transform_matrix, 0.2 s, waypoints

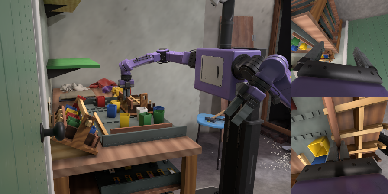R 489 -395 96, 0 0 -100, -100 1 0, 11. L 340 445 210, 52 -24 -82, 42 91 0, 94. Base. Camera 920 1124 470, -34 -91 -23, -94 35 1
right matrix: -0.009 -1.000 -0.004 0.489 -1.000 0.009 -0.003 -0.395 0.003 0.004 -1.000 0.096; gripper: 0.011
left matrix: -0.745 0.422 0.516 0.340 0.348 0.906 -0.240 0.445 -0.569 0.000 -0.822 0.210; gripper: 0.094
base: 0.000 0.000 0.000

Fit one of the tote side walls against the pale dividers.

right matrix: -0.009 -1.000 -0.001 0.489 -1.000 0.009 -0.005 -0.395 0.005 0.001 -1.000 0.077; gripper: 0.006
left matrix: -0.745 0.423 0.516 0.340 0.347 0.906 -0.240 0.446 -0.569 0.000 -0.822 0.210
